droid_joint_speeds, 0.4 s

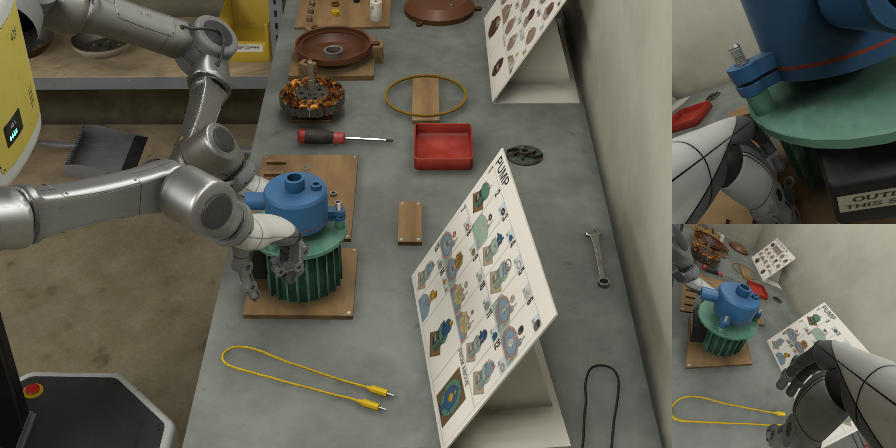R joints 78 91 -85 123 92 -37 4, 583 -329 228, 1 0 -100, 70 71 0, 44, tips 14 21 134, 25 80 135, 6 81 135, -11 43 71. L joints 49 37 -85 118 11 -83 119, 554 31 11, 7 -25 -97, -97 -26 0, 11, tips 16 -31 123, 18 -70 123, 7 -47 80, -11 -43 71. Torso joints 723. Base. Camera 798 -1569 1246, -7 80 -59, 100 6 -4

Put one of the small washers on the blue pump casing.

[0.00, 0.00, 0.00, 0.00, 0.00, 0.00, 0.00, 0.58, 0.000, 0.000, 0.000, 0.000, 0.000, 0.000, 0.000, 0.000, 0.000, 0.000, 0.000, 0.000, -0.01, -0.02, -0.01, -0.03, -0.01, 0.02, 0.01, 0.92, 0.002, -0.009, 0.000, 0.002, 0.005, 0.001, 0.000, 0.000, 0.000, 0.000, 0.000, 0.000, -0.001, 0.000, 0.000, 0.000]
